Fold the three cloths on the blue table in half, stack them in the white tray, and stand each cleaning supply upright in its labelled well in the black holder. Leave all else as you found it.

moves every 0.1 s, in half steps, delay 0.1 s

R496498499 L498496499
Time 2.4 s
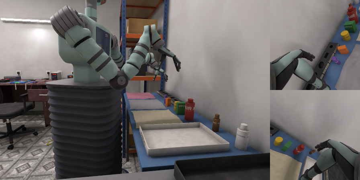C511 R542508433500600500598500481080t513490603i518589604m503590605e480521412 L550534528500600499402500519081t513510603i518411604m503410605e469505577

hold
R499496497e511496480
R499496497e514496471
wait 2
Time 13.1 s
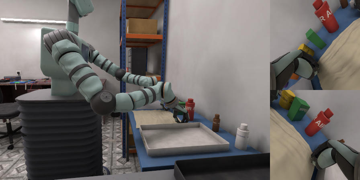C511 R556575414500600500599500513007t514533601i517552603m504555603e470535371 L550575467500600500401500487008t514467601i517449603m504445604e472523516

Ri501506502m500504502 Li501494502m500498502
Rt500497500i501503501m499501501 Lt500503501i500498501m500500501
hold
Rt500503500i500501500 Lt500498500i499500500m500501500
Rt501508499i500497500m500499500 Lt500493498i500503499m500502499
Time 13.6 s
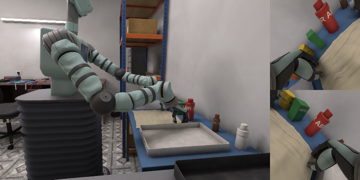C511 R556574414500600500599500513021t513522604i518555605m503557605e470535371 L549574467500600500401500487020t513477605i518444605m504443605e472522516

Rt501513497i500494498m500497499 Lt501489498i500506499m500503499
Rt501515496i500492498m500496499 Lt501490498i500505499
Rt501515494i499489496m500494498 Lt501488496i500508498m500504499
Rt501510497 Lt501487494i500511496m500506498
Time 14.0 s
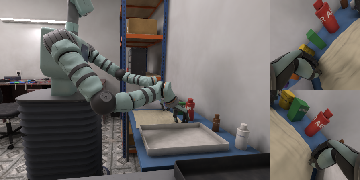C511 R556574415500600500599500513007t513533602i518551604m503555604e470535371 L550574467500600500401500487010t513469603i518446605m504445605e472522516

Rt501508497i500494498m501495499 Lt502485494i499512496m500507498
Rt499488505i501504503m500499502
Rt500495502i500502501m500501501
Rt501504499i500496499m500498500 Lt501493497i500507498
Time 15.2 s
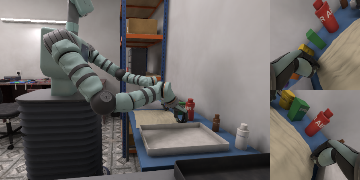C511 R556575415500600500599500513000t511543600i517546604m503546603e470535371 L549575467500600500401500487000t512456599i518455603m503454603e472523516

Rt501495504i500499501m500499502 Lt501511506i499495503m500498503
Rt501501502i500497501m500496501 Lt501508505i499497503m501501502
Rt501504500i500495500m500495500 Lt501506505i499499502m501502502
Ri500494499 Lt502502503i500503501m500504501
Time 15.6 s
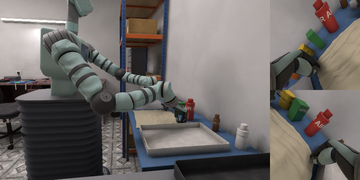C511 R556574414500600500599500513000t512537605i517545606m504545606e470535371 L549575467500600500401500487000t511459602i518455605m503455604e472523516

Rt501507498m500498499 Lt502500502i500504500m500505500
Rt503520492i499487495m501493496 Lt502499501i500506499m500506500
Rt505532484i498480490m501489494 Lt502494498i499508497m501505498
Rt507536479i496476487m501487493 Lt504480491i497517492m501509495
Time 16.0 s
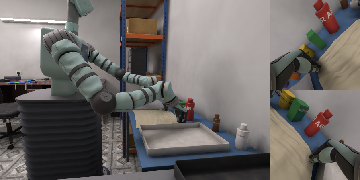C511 R556574414500600500599500513000t511540604i519542606m504543605e470535371 L550574467500600500401500487000t511460605i519457606m503458606e472522516

Lt506468482i496523487m502514492
Lt507466480i496523487m502515492
Ri497479488
Rt507530481 Lt507470481
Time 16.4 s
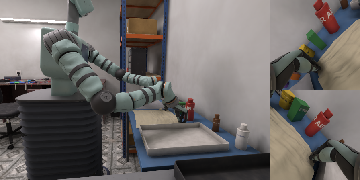C511 R556574415500600500599500513000t511544603i518540605m503541604e470535371 L550574467500600500401500487000t511456603i518461604m502459606e472522516

hold
hold
R497496501 L497496501
hold
hold
hold
Lt507473483i496521487
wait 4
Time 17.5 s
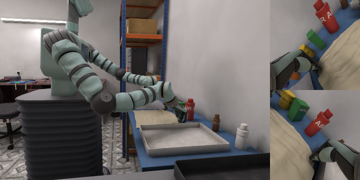C511 R556574415500600500599500513000t511545603i518540605m503541604e470535371 L550574467500600500401500487000t511452602i518461604m503461605e472522516

Li496520488
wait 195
Li496520488
hold
hold
hold
hold
hold
hold
hold
hold
hold
hold
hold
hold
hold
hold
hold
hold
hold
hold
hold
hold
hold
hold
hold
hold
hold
R497494501t506527484i497481490m502491496 L497494501t506477486i496519489m502510494
R497490501t505523487i498484491m501493496 L497490501501500498500t505481489i497517491m502509495
R497486501501500498500t504515492i498489494m502496497 L497486501t504489494i498511494m501505496
R498486499t503503498i499496498m502499499 L497488501t503500500i499505498m501502498
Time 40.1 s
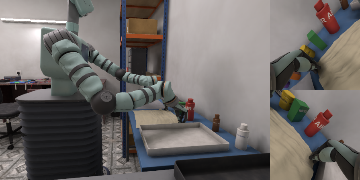C511 R556573415500600500599500513000t511545603i518540605m502540604e470535371 L550573467501600500401501487000t511452602i518460605m502462605e472522516

R498488499t502487502i500507501m501506501 L497488501t502513503i500494501m501493500
R497488501499502497500t501490502i499503501m500502501 L497488501t502510503i500497501m501497500
R497488501t500485502i500508501m500507501 L496488501501500498500t501515502i501493500m500492500
R495488503t500488502i501505501m500504501 L494488500t500512503i501497501m500497501
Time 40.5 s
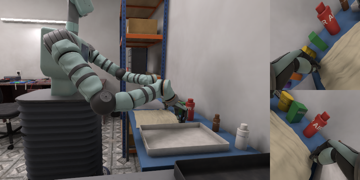C511 R556571414501600500599499512000t512544601i518542605m503542604e470535371 L550571467501600500401501487000t512454602i518458605m503459605e472522517

R493486502t500483502i501511502m499510501 L492490499499500497500t500518503i502491501m499491501
R492488499501500498500t499487503i502506502m500506502 L490488499t499514503i502494502m500495501
R490488499t500487502i500508501m500509501 L490488499t499520503i501488502m499490501
R489490501t500495501i499503500m500503501 L488490498t500511502i500494502m500497501
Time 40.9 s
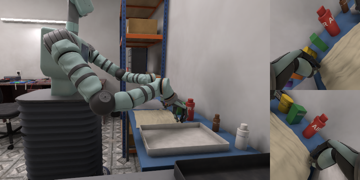C511 R555570414502600500599498512007t511530603i520550606m503549605e470535370 L548569467502600500401502487000t511464603i520454605m503453605e472523518

R491492501t501491501i499507500m500508500 L488494498501500498500t500510500i500492500m501494500
R492494499t501498500i499502499m500502499 L490494499t501503501i499497500m501497500
R489494501t501494500i499506499m500506499 L489496501t501508501i499492500m501492500
R489496501t501499500i499501499m501501500 L489496501t501503501i499497500m500497500
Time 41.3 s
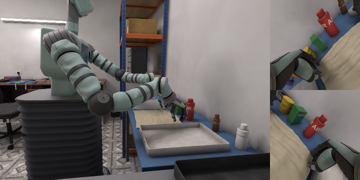C511 R553569414502600500599498512019t512523604i519555606m503555605e469535369 L547569466503600500401503487016t511475604i519446606m503447605e471524519

R489498501t501494500i499506499m501506500 L489496501t501507500i499493499m500493500
R489498501t500497500i500502500m500502500 L489498501t501501500i499499499m500499500
R489496501t500492500i500508500m500507500 L490498499t501506500i499494499m500494500
R490496499t500497500i500503500m500503500 L489498501t501502500i499499500m500498500
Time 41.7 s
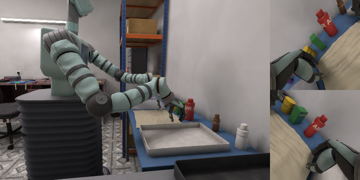C511 R551569414502600500599498512028t513519604i518560605m503560605e467536368 L545569466503600500401503487026t512480604i518441605m503441605e470525520

R488498498t500493500i500507500m500507500 L487500500t500507500i500493500m500493500
R487500500t500490500i500509500m500510500 L487500500t500511500i500489500m500489500
R491504501i500509500 L492502499t500511500i500489500m500489500
R496508501 L496508501
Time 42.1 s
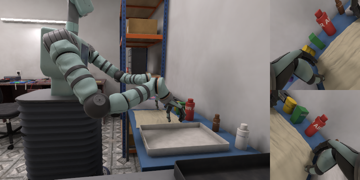C511 R549569414502600500599498512049t513508604i518570605m503571605e465537367 L543569466503600500401503487048t513490604i518430605m503430605e469526520

hold
hold
R497496503
hold
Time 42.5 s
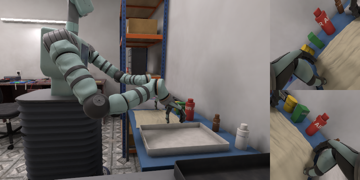C511 R549571414502600500599498512054t513506604i518573605m503573605e465537367 L543571466503600500401503487054t513494604i518428605m503427605e469527520

hold
R501500503 L501500503
R504502501501500498500 L506502502
R506506502 L510504501
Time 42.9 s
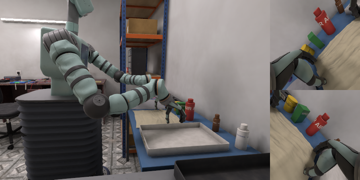C511 R550571414503600501599497512054t513506604i518573605m503573605e465537368 L543571466503600500401503487054t513494604i518428605m503427605e469526520

R508510503 L510508501
R505510504 L506510502
R499510502 L501512503
R497508501 L497510501500500500500
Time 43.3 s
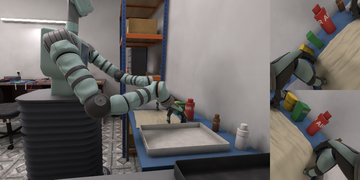C511 R551574414503600501599497512054t513506604i518573605m503573605e466538369 L545574466503600500401503487054t513494604i518428605m503427605e469526518

R497504501 L497506501
hold
hold
Rt501499501 L499504502500500500500
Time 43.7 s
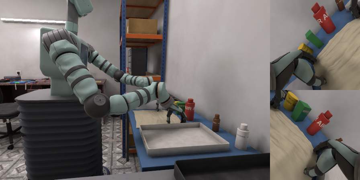C511 R551574414503600501599497512053t512506604i518573605m503573605e466538369 L545574466503600500401503487053t512493604i518428605m503427605e469526518

R498504499t501502501i500498500m500498500 L497504501t500499501i500502500m500502500
Lt501494500i500503500
Rt501504500i500497500m500499500 Lt501490500i500505500m500503500
Rt501509500i500495500m500498500 Lt501489499i500505500
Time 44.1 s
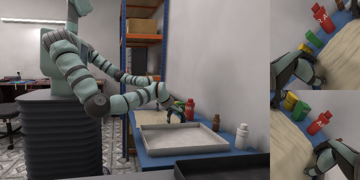C511 R551574414502600501599498512051t512507605i518571605m503571605e466538369 L545574466502600500401502487050t512492604i518430605m503429605e470526518

Rt501513499i500493500m500497500 Lt501488499i500506500m500503499
Rt501516499i500492500m500495500 Lt501485498i500506499m500505499
Rt501516498i500493499m500495499 Lt501485498i500506499m500505499
Rt501517498i500494499m500495499 Lt501485499i500505500m500505500
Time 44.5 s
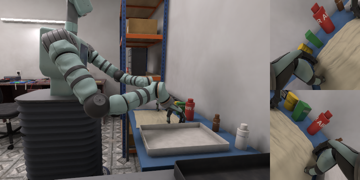C511 R550574414502600501599498512043t512510604i518563605m503568605e466538369 L545574466502600500401502487040t512487604i518437605m503433605e469526518

Rt501514498m500496499 Lt501490499
Rt501513498i500497500m500496500 Lm500503500
Rt501509499 Lt501494500
Rt501510499i500498500m500497500 Lm500502500
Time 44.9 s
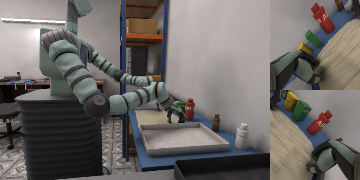C511 R551574414502600501599498512031t512517604i518558604m503563604e466538369 L545574466502600500401502487031t512482604i518440605m503437605e469526517

Lt501495500
Rt501513498i500496500m500497500 Lt501491499i500503499m500503500
Rm500497500 Lt501489498i500504499m500503500
Rt501513497i500496499 Lt502486497i500506499m500504500
R502504501t501512498i500496499m500496500 Lt502485497i500505499
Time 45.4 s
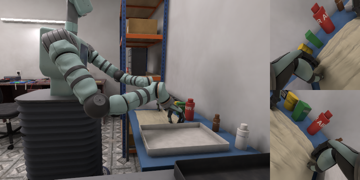C511 R551574414503600501599497512021t512523603i518554604m504559604e466538369 L545574465502600500401502487026t512481604i518443604m503440605e469526517

Rt501510498i500496499 Li500504499m500503499
Rt501507499m500496500 Lt501490498i500503499m500503499
Ri500498500 Li500503500m500503500
Rt500499501i500500501
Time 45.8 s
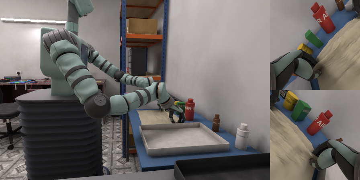C511 R552575414503600501599497512006t514534601i518550603m504556604e466538369 L545575466503600500401503487010t514468602i518449603m503443604e469526518

Rt500497502i500501501 Lt500498500i500500501
Rt499495502i500502501 Lt500502501
Rm500498501 Lt499504502i500498501
Rt499495501 Lt499503501i500499500
Rt499494502i500502501 Lm500502500
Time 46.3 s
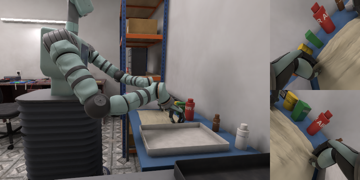C511 R551574414503600501599496512009t513532603i518551604m504556605e466538369 L545575466503600500401503487009t514468602i517449604m503444604e469526518

R496502501t500497501m500501500 L497500501t500498500i500502500m500504500
Rt500503499i500498499m500499499 Lt500494498i500504499m500505499
Rt501509497i500494498m500497499
Rt501509497i500493498m500496499 Lt500494498i500504499m500505499
hold
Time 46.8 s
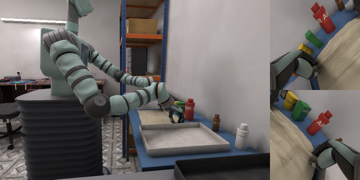C511 R551575414503600501599497512008t513532603i518550604m503556604e466538369 L545575466503600500401503487003t514465602i518451603m503446604e469526518

hold
Li500503499
Lt500495499i500504499m500503500
Rm500497500
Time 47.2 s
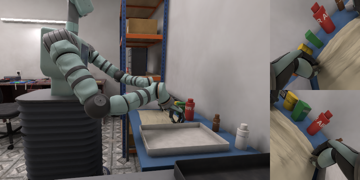C511 R551575414503600501599497512003t513536602i518548604m503555604e466538369 L545575466503600500401503487001t513464602i518452604m503449604e469526518

Rt501505499i499496499
Lt500494498i499505498m500503499
Rm500496499
Rt501506498i500495498
Rm500496499
Ri500494498 L497500503
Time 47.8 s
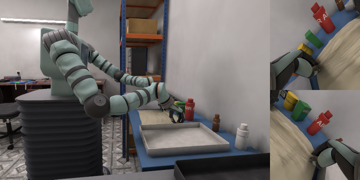C511 R551575414503600501599497512001t513537602i518549604m503551604e466538369 L545575466503600500401503487000t513463602i517451604m503451604e469526518

hold
Rm500499500
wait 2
R496496499 L497494503
R496490501499498497500 L495488503501500498500
R496480501t501506498m500499500 L496480501501500496500
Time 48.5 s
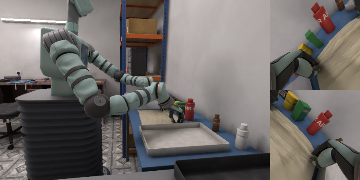C511 R551574414504600501599496513000t513537602i518549604m503550604e465538368 L545574466503600500401503487000t513463602i517451604m503452604e469526518

R496472501499500496500 L494474500499500496500i500506498e503494509
R496468501502500494500 L491468501500500494500
R496466501502500494500t501507498i499493498m500499500 L493466502502500494500
R496468501500500494500 L494468500502500494500
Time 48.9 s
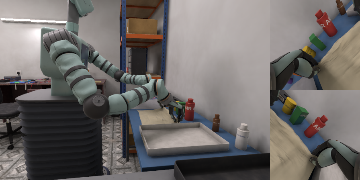C511 R551569414507600501599493513000t513537602i518549604m503550604e465538367 L544569466507600501401507487000t513463602i517451604m503452603e469526520

R496472501m500498500 L494472500500500494500
R497478501501500498500t501508497i500492497 L496478501
R497482501501500498500 L497484501501500498500
Ri500491497m500498499 L497490501
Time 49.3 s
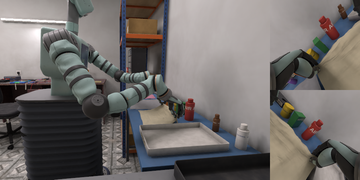C511 R550564414510600501599490513000t513537603i518549605m503550604e465537366 L544564466510599501401510487000t513463602i517451604m503452603e469526521

hold
hold
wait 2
R497498501501500492500 L497500501501500492500
R497500501503500486500 L497502501503500486500
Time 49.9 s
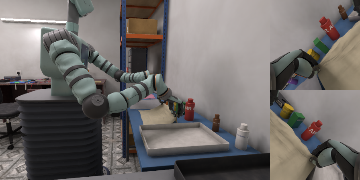C511 R550563414510599501599490513000t514537603i518548605m503549604e465537366 L544563466511599501401511487000t513463602i517451604m503452603e469526521

R497504501501500484500 L497504501501500484500
R497508503502500482500 L497508501502500482500
R499512502503500484500 L499514502503500484500
R501518503502500488500 L499520502501500490500
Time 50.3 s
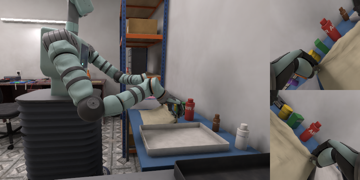C511 R551565414522598503597478513000t514537603i518548605m503549604e460539365 L544565466522597503403523488000t513463602i517451604m503452603e467528523

R501528503499500502500 L501526503499500504500
R503532503497500516500 L503530503497500516500e510488489
R506524502497500522500 L508526503496500520500e515482486
R508516501497500522500 L508518503497500520500
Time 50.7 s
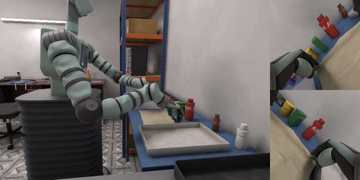C511 R552572414518598502597481513000t514537603i518548605m503549604e462539367 L545572466519598502403519487000t513463602i517451604m503452603e468527521

R508510501496500518500 L508508503498500518500
R508504503497500514500 L508504503497500516500
R505500504499500510500 L505502504498500512500
R505500504499500508500 L503500503499500508500i500506498
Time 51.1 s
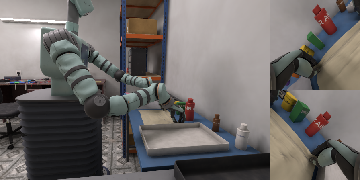C511 R553574414507600501599493513000t514537603i518548605m503549604e466538369 L547574466507600501401507487000t513463602i517451604m503452603e470525518

R506500502500500506500t500504498i499495498m500499500 L503502503498500506500t500498499i500504499m500500501
R504500501t500496501i499500500m500501501 L505502504t500506501i500499500m500497501
R504500501t499489501i499505500m500504501 L505500504t499511502i500496501m500495501
R506500502t499491502i500504501m500502501 L503500503t499511502i500495501m500495501
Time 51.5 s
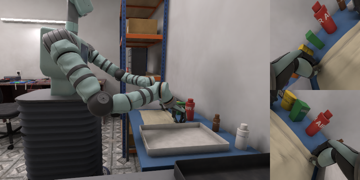C511 R554574415502600501599498513001t513535603i518548605m503550605e469536371 L548574466502600500401502487002t514465602i517451604m503450604e471523517

Rt499486501i500507500m500505500 L504500501t499514503i500494501m500495501
R502500501t499488502i500503500m500502500 Lt499514502i500497500
R502502501t499484501i500505500m500505500 L501500503t499517502i500496500m500496500
R501502503i500502500m500503500 L501502503t499516502i500498500m500498500
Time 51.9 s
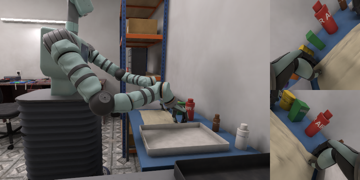C511 R556574415502600501599498513014t513527603i518554605m503554605e470536371 L549574466502600500401502487014t513471603i517445605m503445605e472522516

R502502501t499483501i500505500m500505500 L501502503t499519502i500496500m500496500
R500502500i500502500m500503500 L501502503t499518501
R500502500t500483501i500505500m500505500 L501502503t499520501i500495500m500496500
R502502501t500484501 L499504502t499519500
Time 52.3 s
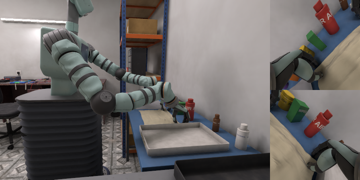C511 R557574415502600501599498513025t513520603i518558605m503558605e470535372 L550574466502600500401502487025t513479604i517442605m503441605e472522515

hold
Lt499512500
R496502501498500499500
Rt500491500 Lt499504501
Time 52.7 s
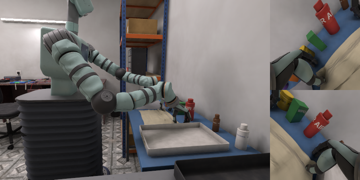C511 R558574415502600501599498513035t513514604i518562605m503562605e471535372 L551574467502600500401502487040t513491604i517438605m503439605e472522515

Lt499502501
Rt499494500 Lt499500501
Rt499495501 Lt499498501
Rt499496501 Lt499497500
Rt499497501 Lt500496500
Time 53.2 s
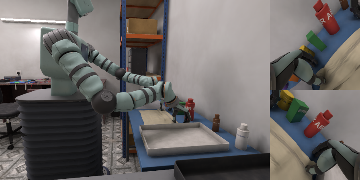C511 R558574415502600500599498513037t513512604i518562605m503562605e471535372 L551574466502600500401502487040t512491605i517438605m503439605e472522515

Lt500495500
R496498499t500498501 L499498502t500494500
R496490499t500498500 L497490501t500499500
R494480498501500498500t500501500 L496480501t500494499i500504500m500503500
